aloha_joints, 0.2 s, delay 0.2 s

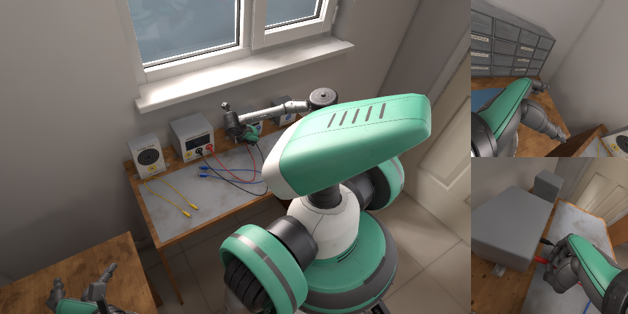R joints 109 35 -109 88 -109 102 -15, 587 -242 797, 26 -2 -96, -29 -96 -6, 0, tips 17 37 107, 19 52 108, 6 45 64, -10 43 57, -22 41 52. L joints 5 19 77 143 62 -92 63, 345 484 1005, 80 -38 -46, -41 -91 5, 96, tips 15 12 123, 21 -106 124, 4 -106 125, -13 -107 122, -28 -104 102. Torso joints 155. Base. Camera -48 397 1648, 51 -47 -73, -67 -75 2
[0.089, 0.327, 1.342, 2.503, 1.075, -1.613, 1.101, 1.00, 0.015, 0.012, 0.123, 0.021, -0.106, 0.124, 0.004, -0.106, 0.125, -0.013, -0.107, 0.122, -0.028, -0.104, 0.102, 1.904, 0.610, -1.903, 1.540, -1.897, 1.773, -0.261, 0.00, 0.017, 0.037, 0.107, 0.019, 0.052, 0.108, 0.006, 0.045, 0.064, -0.010, 0.043, 0.057, -0.022, 0.041, 0.052, 0.155, 0.000, 0.000, 0.000]

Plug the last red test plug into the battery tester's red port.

[0.088, 0.327, 1.338, 2.502, 1.072, -1.612, 1.102, 1.00, 0.015, 0.012, 0.123, 0.021, -0.106, 0.124, 0.004, -0.106, 0.125, -0.013, -0.107, 0.122, -0.028, -0.104, 0.102, 1.900, 0.589, -1.900, 1.486, -1.899, 1.764, -0.291, 0.00, 0.022, 0.063, 0.087, 0.025, 0.029, 0.088, 0.006, 0.045, 0.064, -0.010, 0.043, 0.057, -0.021, 0.042, 0.051, 0.155, 0.000, 0.000, 0.000]
